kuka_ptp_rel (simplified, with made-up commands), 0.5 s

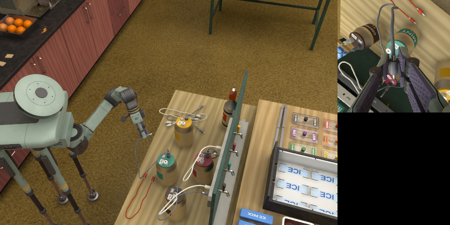R joints -52 106 43 101 65 102 103, 650 -77 383, 27 -38 -88, -15 89 -43, 16. Torso joints 538. Base. Camera 801 -1212 1822, 0 67 -75, 100 -4 -4

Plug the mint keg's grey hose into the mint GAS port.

PTP_REL {A1 11.04, A2 4.48, A3 -2.30, A4 -7.00, A5 -2.58, A6 2.35, A7 15.66}
GRIP(0.0)
